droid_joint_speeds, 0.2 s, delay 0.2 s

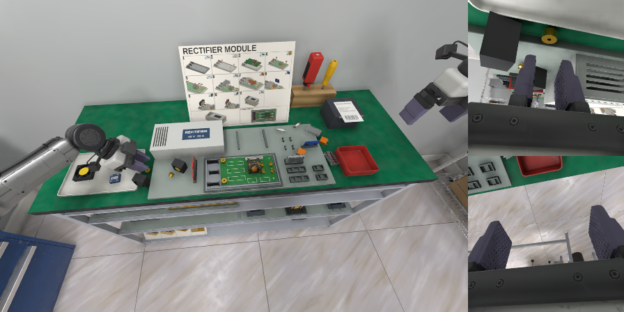R joints 102 68 -83 87 94 -109 20, 506 -494 282, 0 0 -100, 0 -100 0, 94. L joints 75 53 -84 86 108 -68 -62, 572 275 59, 0 -50 -87, 100 1 0, 26. Torso joints 280. Camera 230 -6 586, 55 -5 -84, -9 -100 0

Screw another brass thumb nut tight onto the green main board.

[0.00, 0.00, 0.00, -0.01, 0.00, 0.00, -0.01, 0.00, -0.10, -0.04, 0.00, -0.06, -0.03, 0.08, -0.06, 0.73, 0.000]
